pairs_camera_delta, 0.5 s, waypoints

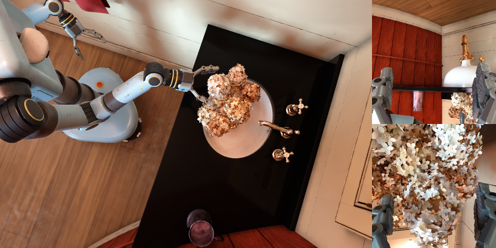R 108 -137 1040, 95 15 27, 10 -98 16, 104. L -409 -327 1261, 50 63 60, 76 -65 6, 104. Camera 2034, -1 -11 -99

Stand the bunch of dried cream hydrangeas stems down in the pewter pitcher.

R: position x=+29 y=+5 z=+7 rotation rx=+0.0 ry=+0.3 rz=-0.1 | L: position x=+0 y=+0 z=+0
